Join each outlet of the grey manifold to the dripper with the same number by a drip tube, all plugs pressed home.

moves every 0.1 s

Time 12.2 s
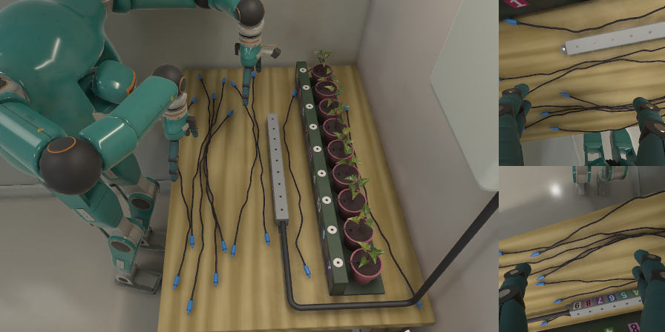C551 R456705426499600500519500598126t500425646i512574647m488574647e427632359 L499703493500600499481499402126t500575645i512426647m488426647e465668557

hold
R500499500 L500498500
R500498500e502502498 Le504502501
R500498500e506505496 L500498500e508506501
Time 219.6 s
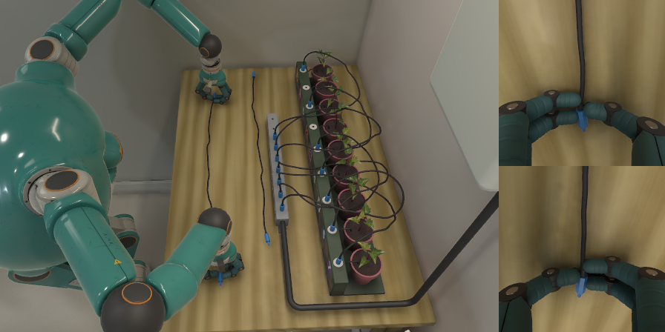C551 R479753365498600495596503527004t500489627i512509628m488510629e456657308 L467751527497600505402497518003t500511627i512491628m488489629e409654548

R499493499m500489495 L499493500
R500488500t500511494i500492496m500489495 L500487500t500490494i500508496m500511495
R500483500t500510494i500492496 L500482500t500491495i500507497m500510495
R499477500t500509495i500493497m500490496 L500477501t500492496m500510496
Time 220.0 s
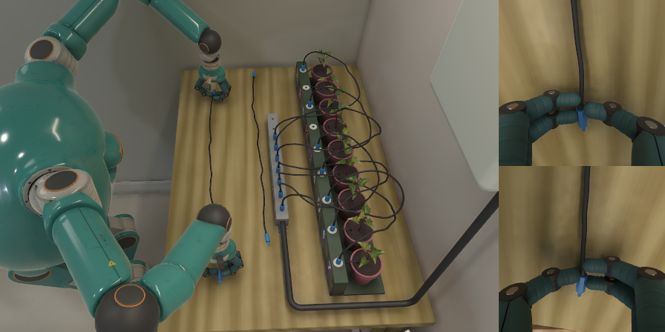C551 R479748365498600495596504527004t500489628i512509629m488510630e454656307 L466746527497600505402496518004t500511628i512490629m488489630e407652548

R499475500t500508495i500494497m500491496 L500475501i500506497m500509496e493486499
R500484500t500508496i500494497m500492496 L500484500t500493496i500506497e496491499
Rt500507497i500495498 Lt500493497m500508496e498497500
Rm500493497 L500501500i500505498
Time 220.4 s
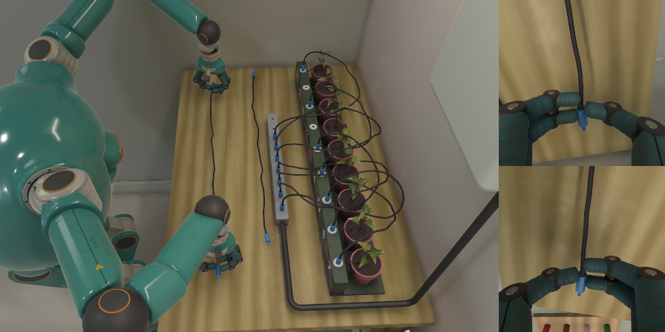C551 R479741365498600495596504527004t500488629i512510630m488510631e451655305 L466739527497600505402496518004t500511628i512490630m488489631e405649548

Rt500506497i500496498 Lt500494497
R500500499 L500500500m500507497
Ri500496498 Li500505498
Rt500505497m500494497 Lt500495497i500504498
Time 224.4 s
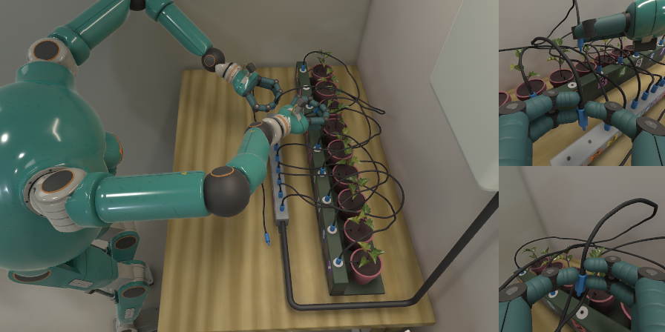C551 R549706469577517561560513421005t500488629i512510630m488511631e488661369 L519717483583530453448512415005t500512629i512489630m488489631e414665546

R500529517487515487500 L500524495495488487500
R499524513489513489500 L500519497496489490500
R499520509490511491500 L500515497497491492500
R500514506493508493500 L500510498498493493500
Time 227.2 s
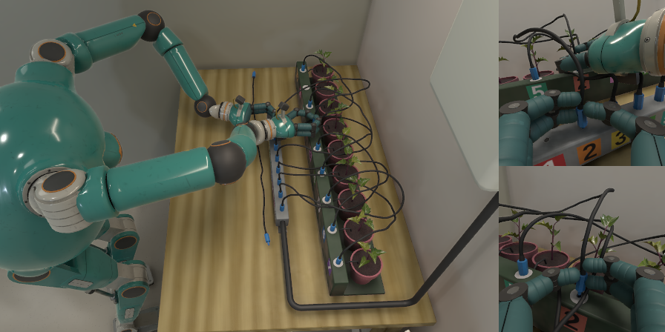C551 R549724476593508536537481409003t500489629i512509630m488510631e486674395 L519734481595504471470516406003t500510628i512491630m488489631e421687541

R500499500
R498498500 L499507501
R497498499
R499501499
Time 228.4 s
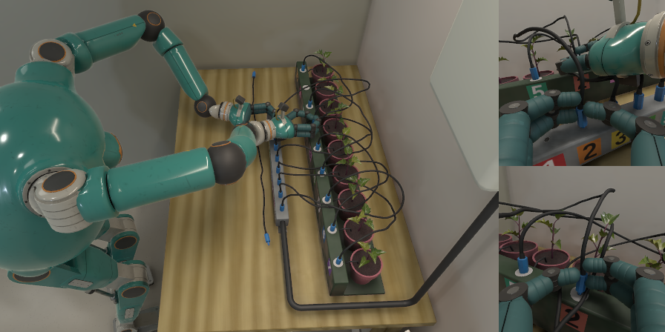C551 R549725476593509536537481409003t500489629i512509630m488510631e486675395 L519734481595504471470516406003t500510628i512491630m488489631e421687541

hold
hold
hold
R500503500
R501499500
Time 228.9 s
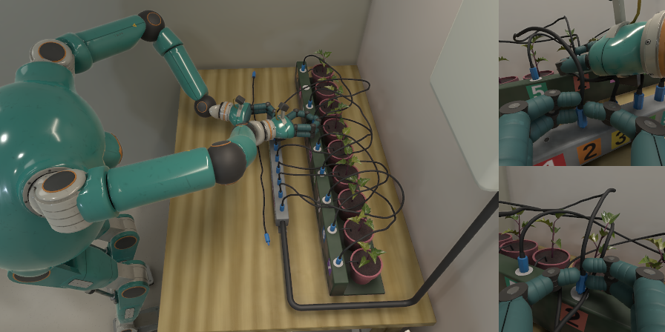C551 R549725476593509536538481409003t500489629i512509630m488510631e486675395 L519734481595504471470516406003t500510628i512491630m488489631e421687541

R502498500
R503499501
R502501501
R501503501
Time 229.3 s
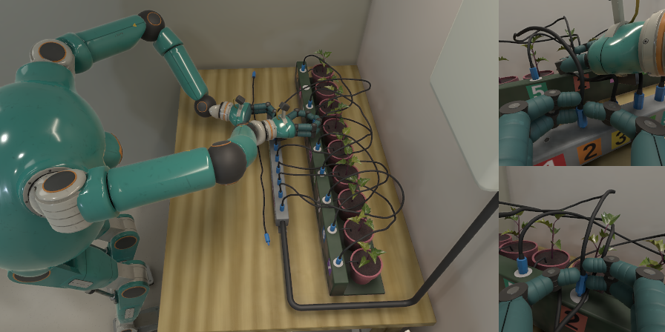C551 R549724476593509537538481409003t500489628i512509630m488510631e486674395 L519734481595504471470516406003t500510628i512491630m488489631e421687541

R502503501
R503504501
R501504502
R499505502
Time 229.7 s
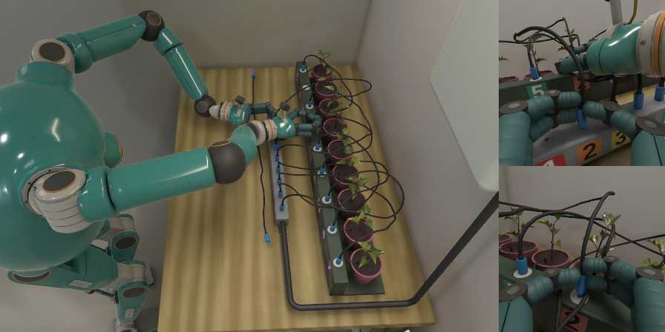C551 R549724476593509537538481409003t500490628i512509630m488510630e486675396 L519734481595504471470516406003t500510628i512491630m488489631e421687541

R498505500
R499505499
R501506498
R502507498
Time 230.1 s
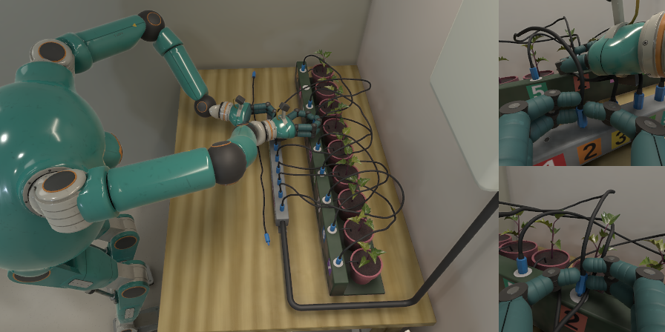C551 R549724476593509537538481409003t500490628i512509630m488510630e486675395 L519734481595504471470516406003t500510628i512491630m488489631e421687541

R502510500
R501512501
R500513500
R500512500
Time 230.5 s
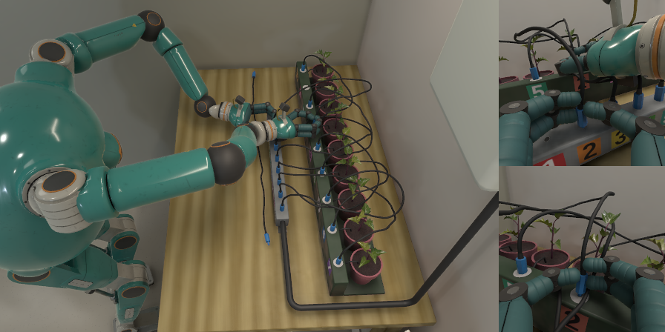C551 R550725476593508536537481409003t500490628i512509630m488510630e486676396 L519734481595504471470516406003t500510628i512491630m488489631e421687541

hold
hold
R500505500
R500499500
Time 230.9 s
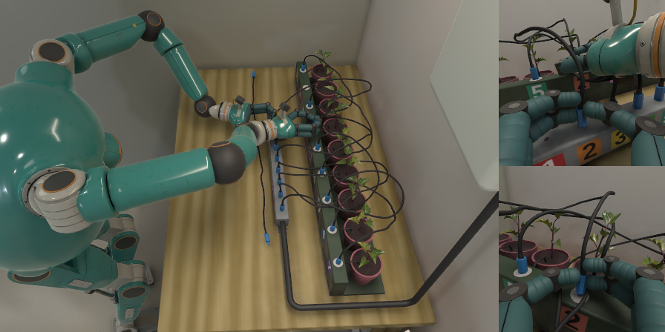C551 R549725476593510537538481409003t500490628i512509630m488510630e486675396 L519734481595504471470516406003t500510628i512491630m488489631e421687541

R501498501
R502499501
R502500501
R502502501
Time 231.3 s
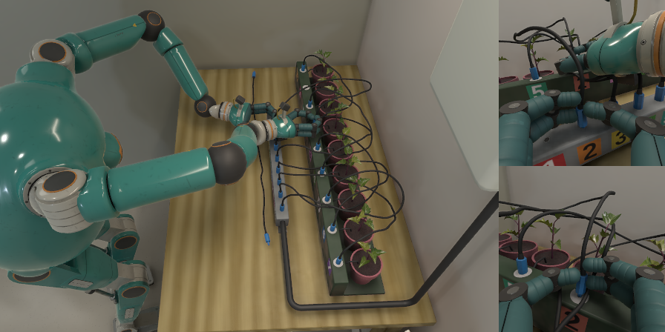C551 R550725476593509537538481409003t500490628i512509630m488510630e486675395 L519734481595504470470516406003t500510628i512491630m488489631e421687541

R503503501
R504503502
R502504502
R499504502
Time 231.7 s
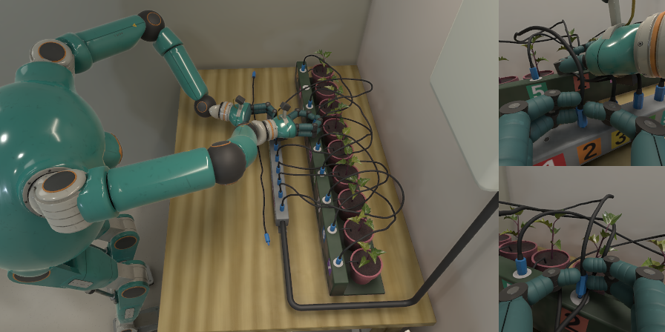C551 R550725477593509537538481409003t500490628i512509630m488510630e486675396 L519734481595504471470516406003t500510628i512491630m488489631e421687541

R499504500
R499505499
R501506498
R503507498
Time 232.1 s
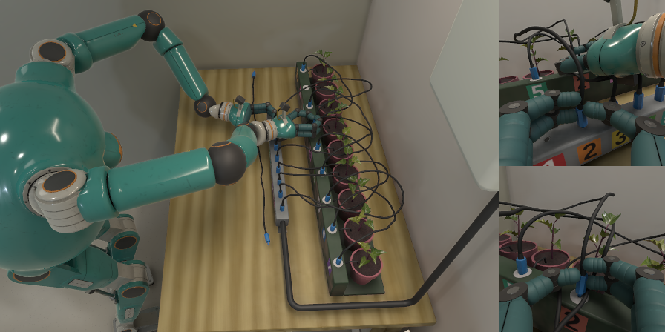C551 R550725476593509537538481409003t500490628i512509630m488510630e486675395 L519734481595504471470516406003t500510628i512491630m488489631e421687541

R502509499
R501512501
R501513501
hold
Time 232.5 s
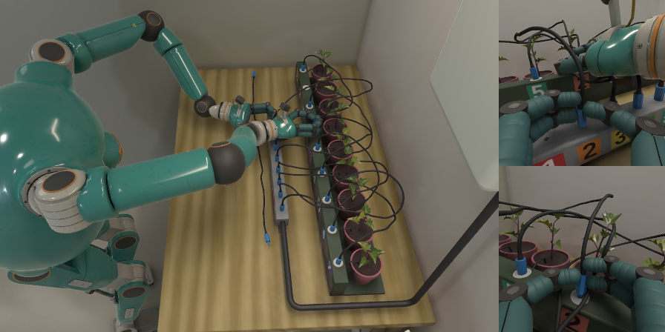C551 R550725477593508537537481409003t500490628i512509630m488511630e486676396 L519734481595504471470516406003t500510628i512491630m488489631e421687541

hold
R500505500
R500499500
R502498501
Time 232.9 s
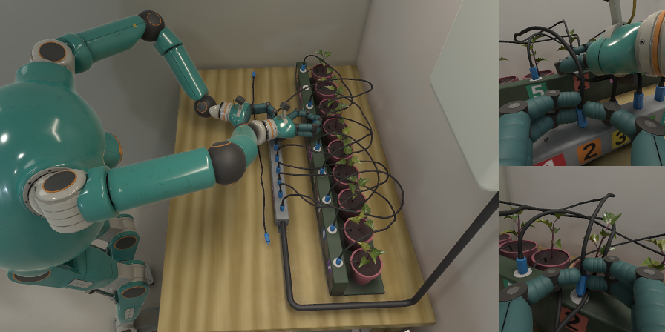C551 R550725476593510537538481410003t500490628i512509630m488510630e486675395 L519734481595504470470516406003t500510628i512491630m488489631e421687541

R503499501
R503501501
R503502501
R504503501
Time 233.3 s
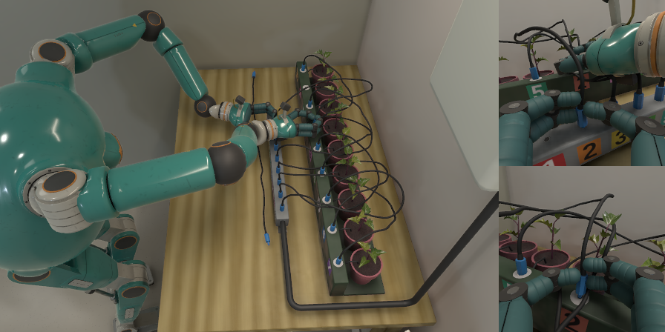C551 R550725477593509537538481409003t500490628i512509630m488510630e486675396 L519734481595504471470516406003t500510628i512491630m488489631e421687541

R505503502
R502504503
R500504502
R499505500
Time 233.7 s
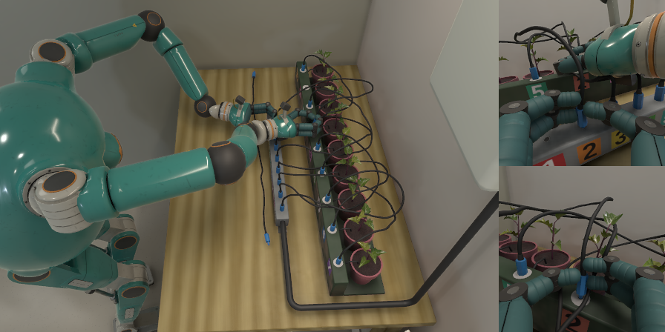C551 R550725477593509537538481409003t500490627i512509630m488511630e486676396 L519734481595504470470516406003t500510628i512491630m488489631e421687541

R499505498
R501506498
R504507498
R503510500
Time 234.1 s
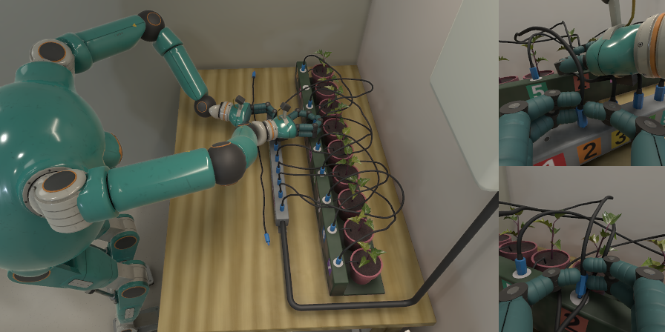C551 R550725476593509537538481409003t500490628i512509630m488510630e486676395 L519734481595504471470516406003t500510628i512491630m488489631e421687541

R502512501
R501513501
hold
hold
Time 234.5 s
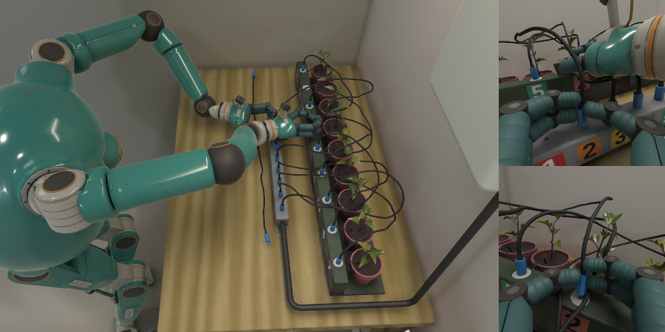C551 R550725477593508537537481409003t500490627i512509631m488511630e486676396 L519734481595504471470516406003t500510628i512491630m488489631e421687541

R500509499
R499506499
R498505499e499499501
R497505498
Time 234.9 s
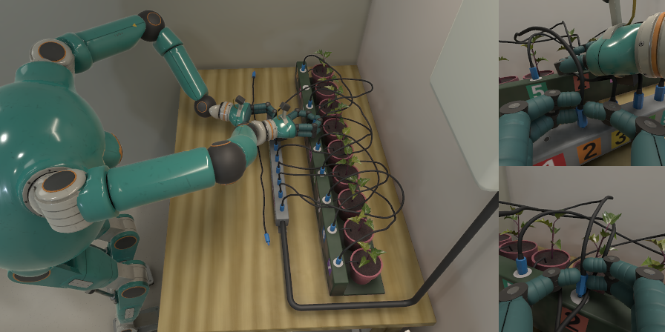C551 R550725476593509537538481409003t500490628i512509630m488511630e486675396 L519734481595504470470516406003t500510628i512491630m488489631e421687541

R497507498
R498508499
hold
hold
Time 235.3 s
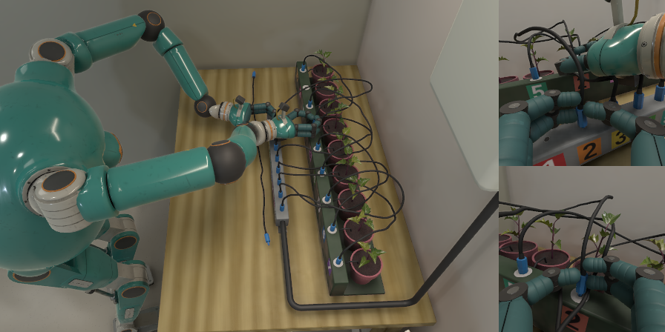C551 R549725476593508536537481409003t500490628i512509630m488511631e486675396 L519734481595504471470515406003t500510628i512491630m488489631e421687541

R498510498 L499508501
R497513498 L498510501
R497517498 L498515501
R498521498 L498519501
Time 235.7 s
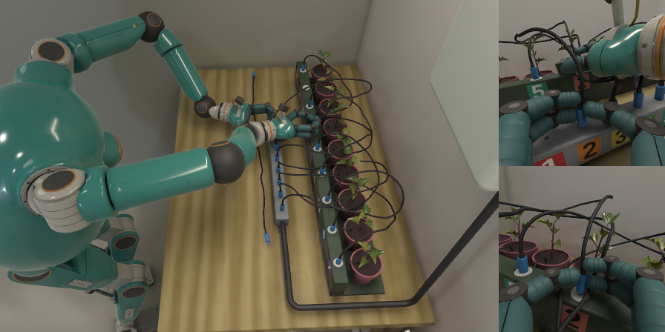C551 R549725476593508536537481409003t500490628i512509630m488511631e486676396 L519734481596503471471516406003t500510628i512491630m488489631e421688541

R498522498 L498520501
R498523498 L499518501
R498523498
R498522498 L499517501
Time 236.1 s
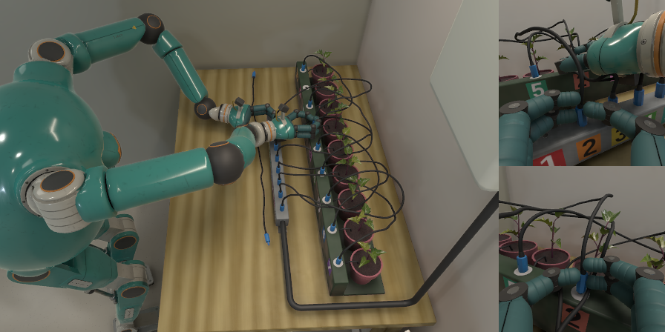C551 R549725476593508536537482409003t500490628i512509630m488511631e486676396 L519735481596502471471516406003t500510628i512491630m488489631e421689540

R498515498 L498510501
R498508498 L498504501
R498507498 L499503501
L498503501
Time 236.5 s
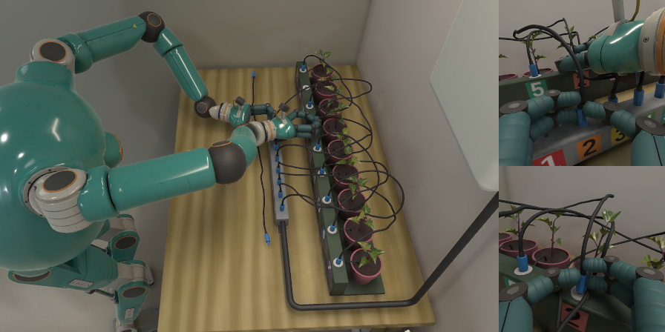C551 R549725476593509536538481409003t500490628i512509630m488511631e486675396 L519735481595505470470515406003t500510628i512491630m488489631e420688541

hold
L499503501
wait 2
R499509499
R500511499
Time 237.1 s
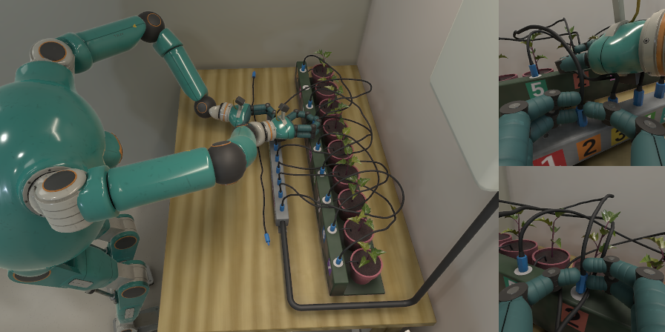C551 R549725476593509536537481409003t500490628i512509630m488511631e486675396 L519735481595504470470515406003t500510629i512491630m488489631e420688541

R500515499
R499519499
R499522499
R499523498
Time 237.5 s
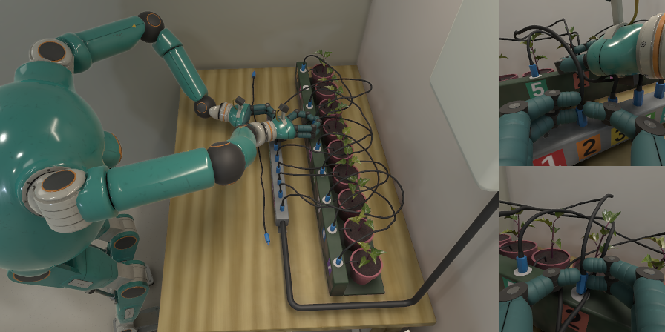C551 R549725476593507536537481409003t500490628i512509630m488511631e486676396 L518735481595504471470515406003t500510629i512491630m488489632e420688541

hold
R499522498
R498515498
R498509498
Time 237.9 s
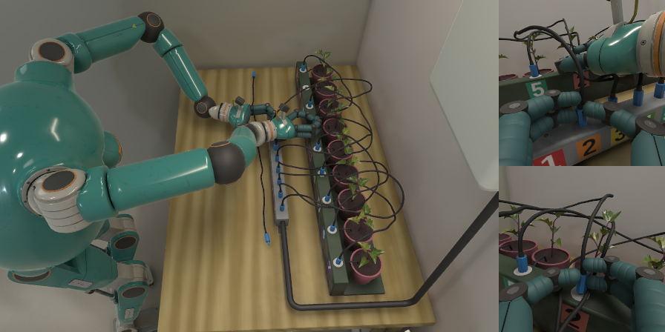C551 R549725476593508536537481409003t500490628i512509630m488511631e486676396 L518735481595504471470515406003t500510629i512491630m488489632e420688541

R499508499
R499508499 L499503501
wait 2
R499509498
R498511498
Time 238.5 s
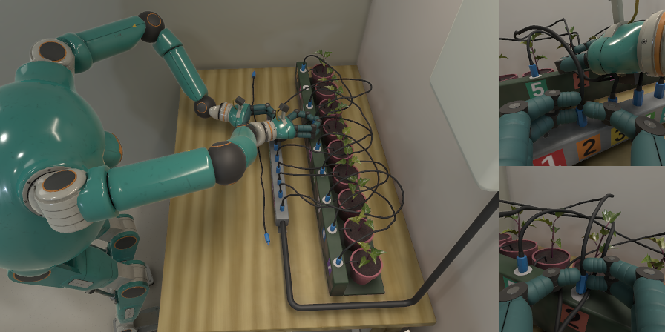C551 R549725476593508537538481409003t500490628i512509630m488511631e486675396 L518735481595504470470515406003t500510629i512491630m488489632e420688541

R498515498
R498519498
R498522498
R498523498
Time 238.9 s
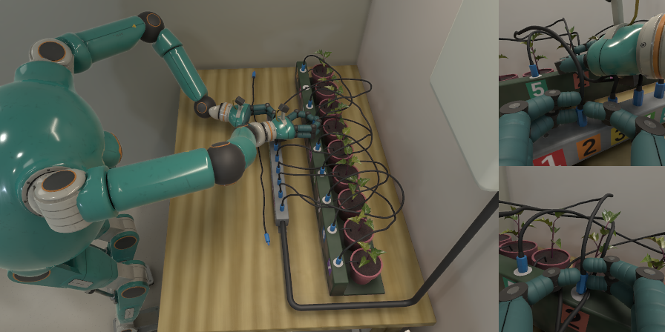C551 R549725476593507536537481409003t500490628i512509630m488511631e486676396 L518735481595504471470515406003t500510629i512491630m488489632e420688541

hold
R498522497
R498515497
R498509497
R498508498
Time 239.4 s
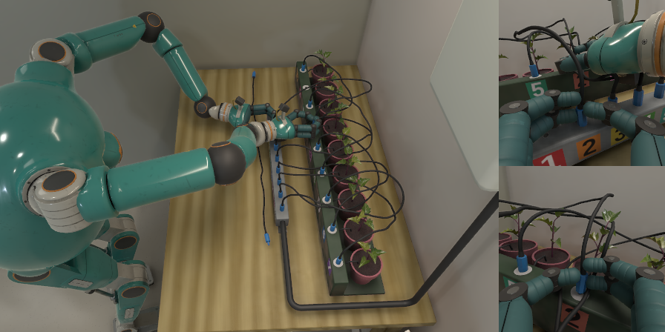C551 R549725476593509536538481409003t500490628i512509630m488511631e486675395 L518735481595504470470515406003t500510629i512491630m488489632e420688541

hold
hold
R499509498
R498511497
R498515497
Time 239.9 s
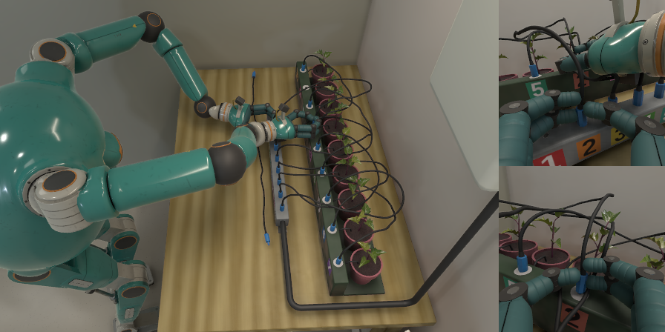C551 R549725476593508537537481409003t500490628i512509630m488510631e486676395 L518735481595504470470515406003t500510629i512491630m488489632e420688541

R498519498
R498522498
R498523497
R498523497
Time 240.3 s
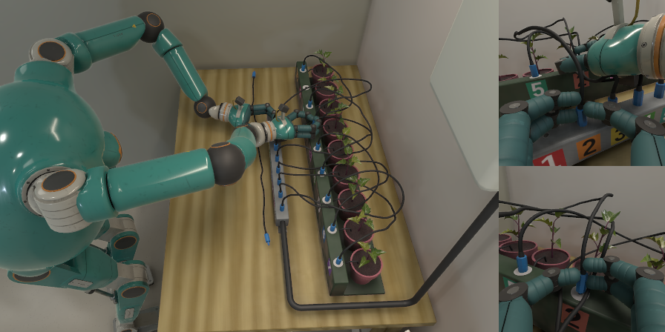C551 R549725476593507536537481409003t500490628i512509630m488511631e486676396 L518735481595504471470515406003t500510629i512491630m488489632e420688541

R498522497
R498515497
R498506497
R499505497
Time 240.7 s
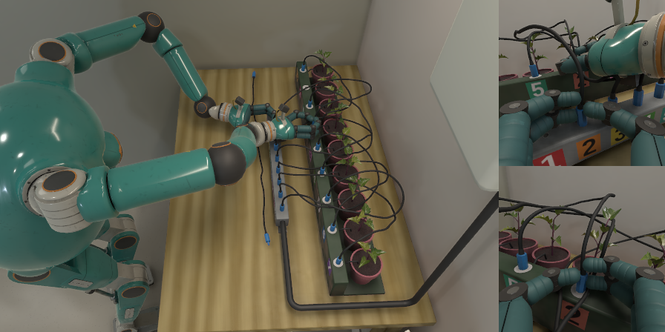C551 R549726476593510536538481409003t500490628i512509630m488510631e486676395 L518735481595504470470515406003t500510628i512491630m488489632e420688541

R499505498
hold
hold
R499503498t500513491i500489493m500486492
R499501498t500506496i500496497m500494496
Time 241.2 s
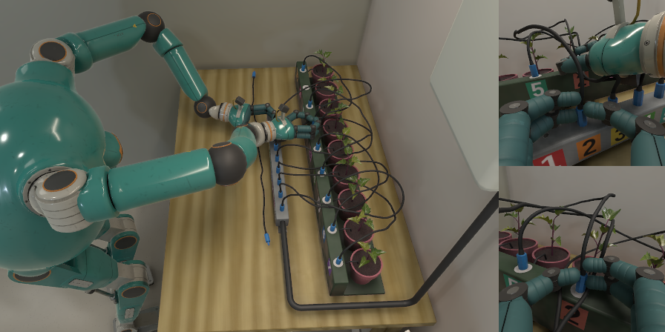C551 R549726476593510537538481409003t500489628i512509630m488510631e486675395 L518735481595504470470515406003t500510628i512491630m488489632e420688541

R499500498t500496500i500505500m500503499
Rt500493502i500507501m500506500
Rt500493501i500507500m500507499
Rt500495501i500506500m500506500
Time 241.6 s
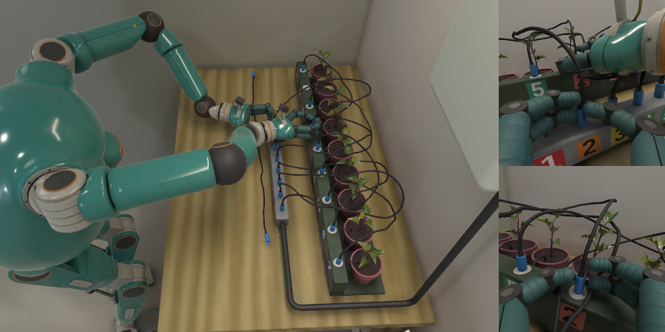C551 R549725475593509536537481409016t500483630i512516630m488516630e486675395 L518735481595504470470515406003t500510628i512491630m488489632e420688541

Rt500498500i500502500
Rt500501500m500501500
Rt500501500m500499500
Ri500499500
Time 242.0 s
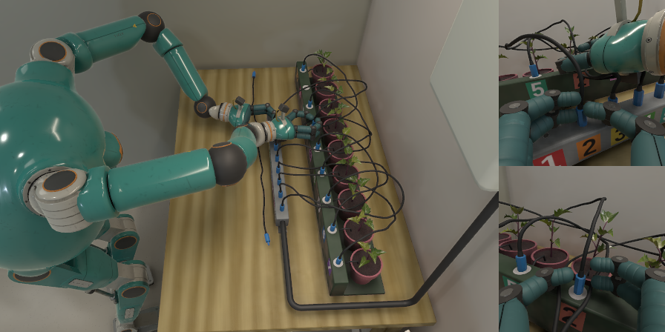C551 R549725475593509536537481409018t500482630i512517630m488517630e486675395 L518735481595504470470515406003t500510628i512491630m488489632e420688541

hold
R499504501500499501500
hold
R499502501501500501500
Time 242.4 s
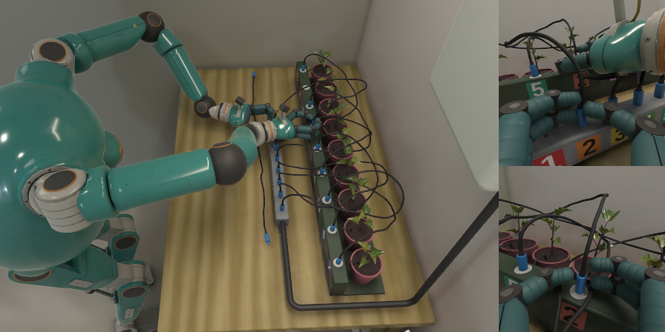C551 R549725476592510537538482409017t500482630i512516630m488517630e486675395 L518735481595504470470515406003t500510628i512491630m488489632e420688541

R498502501501500501500
Rt500505500i500495500m500496500
R499502500500500500500
Ri500495500m500496500
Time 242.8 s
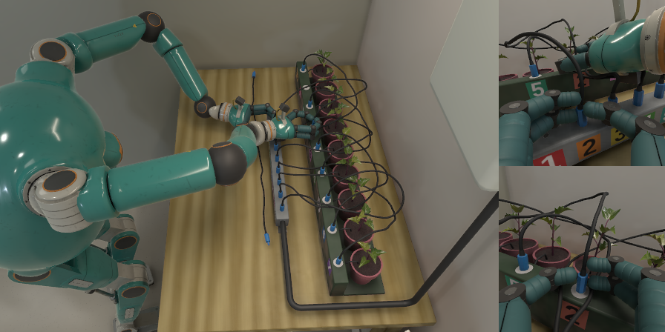C551 R549726476592511537538483409010t500486630i512513631m488514630e486675395 L518735481595504470470515406003t500510628i512491630m488489632e420688541

Rt500503500i500495500m500496501
Rt500498500i500495500m500496501
Ri500495500m500498501
Ri500494499m500501499
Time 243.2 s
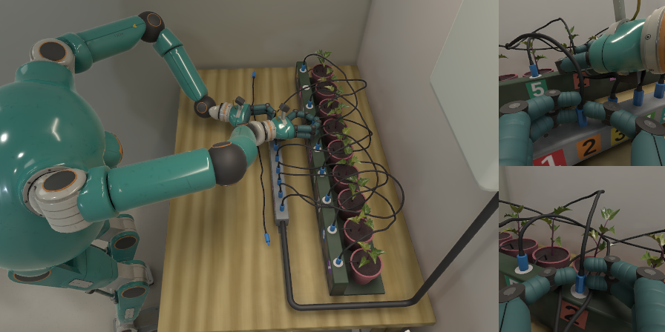C551 R549726476592511536538483409008t500485630i512510631m488511631e486675395 L518735481595504470470515406003t500510628i512491630m488489632e420688541

Ri500494499
Ri500494499
Rt500502499i500499499m500499500
Rt500509496i500494496m500494498
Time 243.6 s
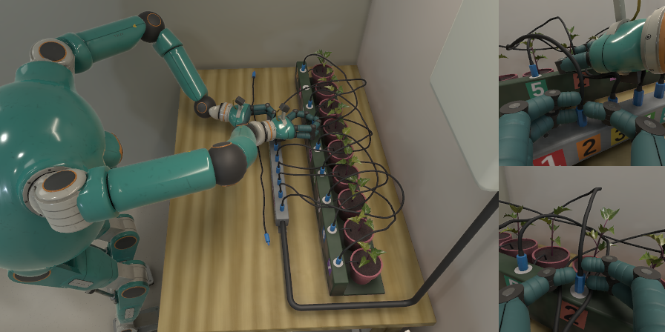C551 R549726476592511536538483409008t500484630i512507631m488512630e486675395 L518735481595504470470515406003t500510628i512491630m488489632e420688541

Rt500514492i500490493m500489495
Rt500517489i500486491m500487493
Ri500486491m500487493
Rt500515490
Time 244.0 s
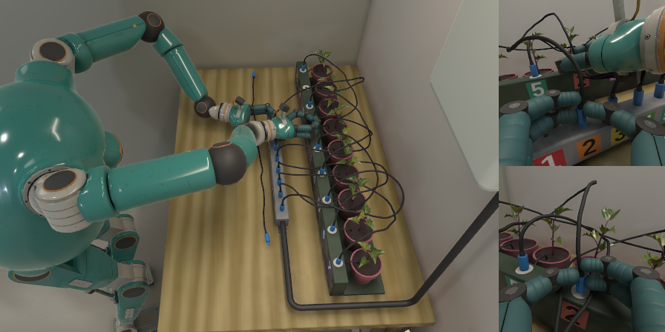C551 R549726476592511537538483409002t500488628i512506630m488509629e486675395 L518735481595504470470515406003t500510628i512491630m488489632e420688541

hold
Rt500515490
hold
Ri500486492m500487493
R500504500
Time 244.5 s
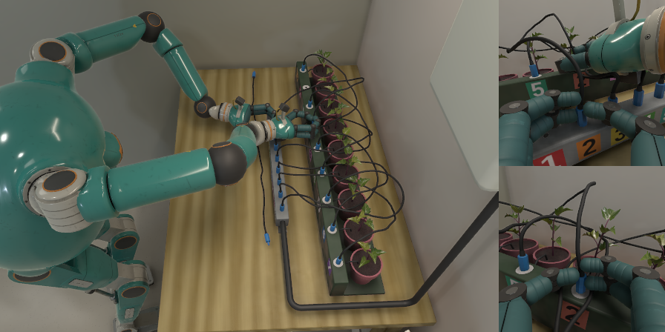C551 R549726476592511537538483409002t500488628i512506630m488509629e486675395 L518735481595504470470515406003t500510628i512491630m488489632e420688541

R500507499
R500511498
R500515499
R500518499
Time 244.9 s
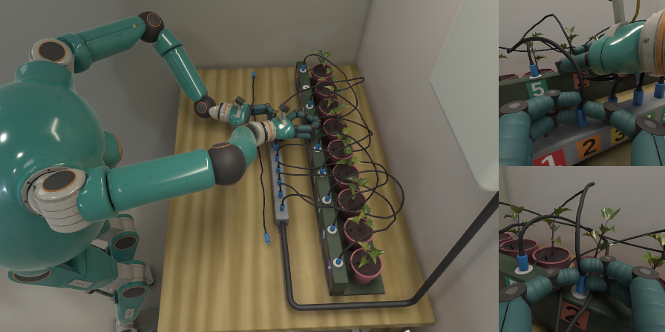C551 R549726476593510537538483409002t500489628i512506631m488509629e486676395 L518735481595504471470515406003t500510629i512491630m488489632e420688541

R500520498
R500520498
hold
R500515498
R500508498
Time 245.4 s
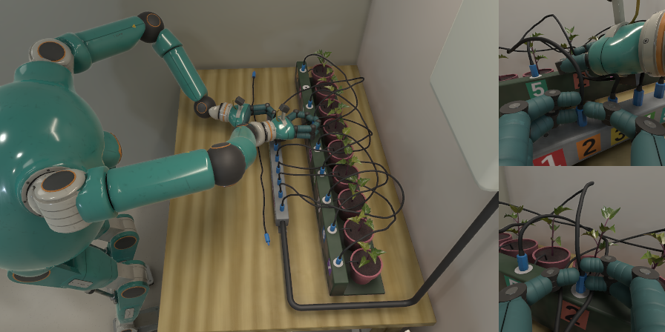C551 R549726476593511536538483409002t500489628i512506631m488509629e486676395 L518735481595504471470515406003t500510629i512491630m488489632e420688541

R500505499
R500505499
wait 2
R500504499 L499502501t500485490
R500503499t500510494i500493495m500492496 L499500501t500491493i500507495m500510493
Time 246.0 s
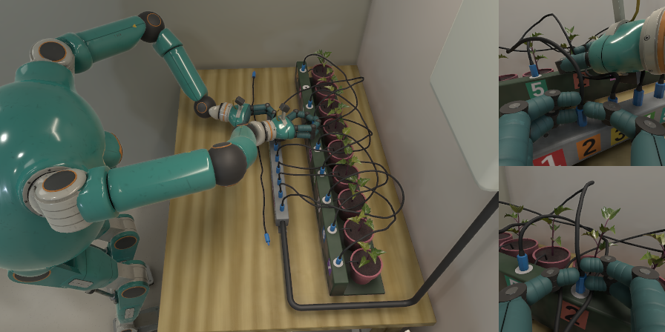C551 R549726476592511537538483409002t500489628i512506631m488509630e486675395 L518735481595504470470515406003t500510629i512491630m488489632e420688541

Rt500500499i500504498m500501499 Lt500501499i500498499m500501497
R499503498t500494502i500510500m500507501 L498500501t500508501i500492500m500495499
R494502496t500493502i500510500m500508501 L493499502t500508501i500492500m500494499
R488498494t500495501m500506501 L488499504t500507501i500494500m500494500
